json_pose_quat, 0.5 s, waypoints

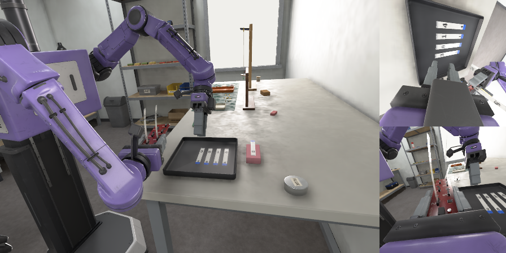R 496 -24 89, -26 97 0, 97 26 0, 49. L 585 119 59, 6 -54 -84, 3 -84 55, 28. Camera 816 -465 330, -39 85 -37, 92 38 -9
{"right": {"position": [0.496, -0.024, 0.089], "rotation": [0.561, -0.431, -0.561, -0.430], "gripper": 0.049}, "left": {"position": [0.585, 0.119, 0.059], "rotation": [0.285, 0.958, 0.024, 0.025], "gripper": 0.028}}

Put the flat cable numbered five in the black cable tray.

{"right": {"rotation": [0.561, -0.431, -0.560, -0.431], "gripper": 0.039}, "left": {"position": [0.548, 0.078, 0.125], "rotation": [0.172, 0.946, -0.273, 0.015]}}
